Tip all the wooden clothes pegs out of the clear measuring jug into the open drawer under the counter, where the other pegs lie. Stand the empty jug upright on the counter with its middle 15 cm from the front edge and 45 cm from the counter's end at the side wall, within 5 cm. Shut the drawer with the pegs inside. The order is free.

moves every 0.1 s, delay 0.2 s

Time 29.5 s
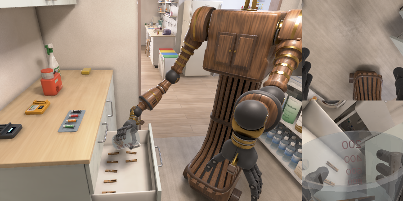C527 R468677462482531406451415481075t500452644i523545646m500545646r477545647e537612557 L563620354500600500423500564126t500576645i523426647m500426647r477426647e616581418

R499507490510496529500
R499506489510496529500
R499506489510496529500e504499485
R499506489511496529500
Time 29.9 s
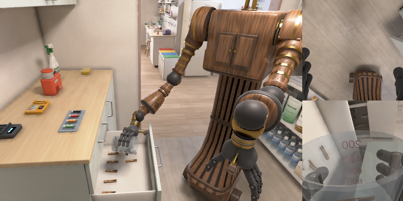C527 R467683457472535410498406465075t500452644i523545646m500545646r477545647e540614550 L563620354500600500423500564126t500576645i523426647m500426647r477426647e616581418

R498506489512496529500
R498506489513496528500
R498506489514496527500
R499506489514496527500
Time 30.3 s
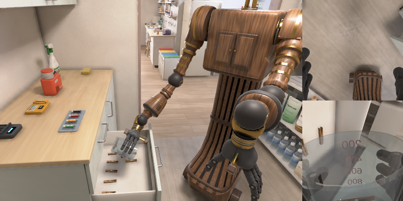C527 R466686452462535414540422451075t500452644i523545646m500545646r477545647e541613543 L563620354500600500423500564126t500576645i523426647m500426647r477426647e616581418

R499504490514496526500
R500505491514496523500
R499504492512497520500
R499503493510498516500
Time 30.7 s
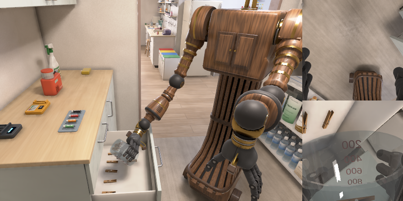C527 R465689447453535419568456442075t500452644i523545646m500545646r477545647e542613536 L563620354500600500423500564126t500576645i523426647m500426647r477426647e616581418

R499502495508498511500
R500501497505499507500
hold
R500500500501500501500
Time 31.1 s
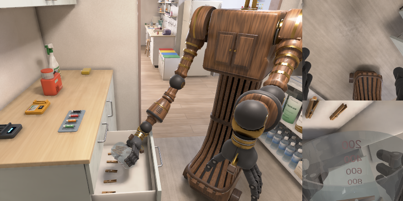C527 R464690445449536422577478440075t500452644i523545646m500545646r477545647e542612533 L563620354500600500423500564126t500576645i523426647m500426647r477426647e616581418

hold
hold
hold
hold
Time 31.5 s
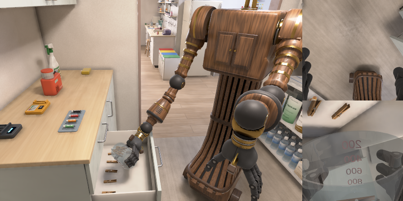C527 R464691444448536423577482439075t500452644i523545646m500545646r477545647e542612532 L563620354500600500423500564126t500576645i523426647m500426647r477426647e616581418

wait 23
R501495502497500498500
R503490505494500495500
R505483509490501491500
R506476512485501488500
R507471515482500484500
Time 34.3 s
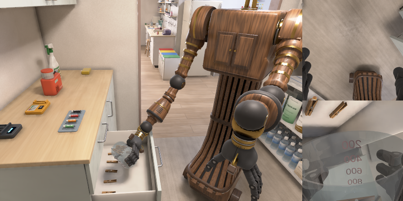C527 R465688446450534420576473441075t500452644i523545646m500545646r477545647e545614538 L563620354500600500423500564126t500576645i523426647m500426647r477426647e616581418

R507468517480500481500
R508465518478499478500
R509462520477497475500
R508459521476496473500
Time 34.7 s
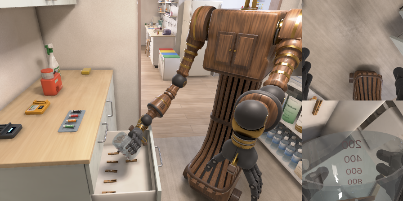C527 R468674452456523413563439452075t500452644i523545646m500545646r477545647e548616554 L563620354500600500423500564126t500576645i523426647m500426647r477426647e616580418

R507457521477496470500
R503457521479496469500
R497458520481496469500
R489459519484496469500
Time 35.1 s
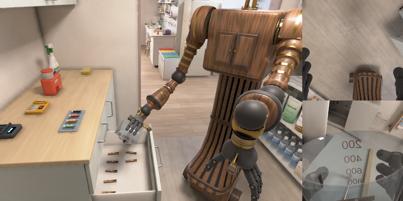C527 R472658460467510406535409478075t500452644i523545646m500545646r477545647e548614566 L563620354500600500423500564126t500576645i523426647m500426647r477426647e616580418

R482460519487497469500
R477461520489499468500
R474460519491500468500
R472460518491501469500
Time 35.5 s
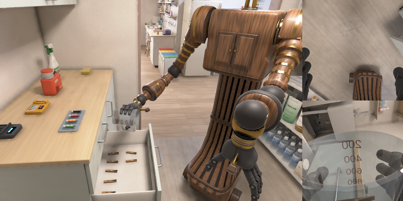C527 R466638470474501403482402504075t500452644i523545646m500545646r477545647e539606583 L563620354500600500423500564126t500576645i523426647m500426647r477426647e616580418

R471461519491501469500
R470464519492502470500
R468469519492503472500
R466475519493505474500
